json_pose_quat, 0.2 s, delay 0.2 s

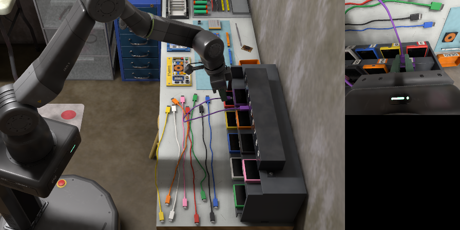R 617 365 125, 29 5 -96, -32 95 -5, 12. Camera 757 -610 1158, -21 62 -76, 95 32 0
{"arm": {"position": [0.617, 0.365, 0.125], "rotation": [0.150, -0.165, 0.975, 0.002], "gripper": 0.012}}

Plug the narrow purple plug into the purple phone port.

{"arm": {"position": [0.622, 0.367, 0.128], "rotation": [0.146, -0.161, 0.976, 0.024], "gripper": 0.000}}
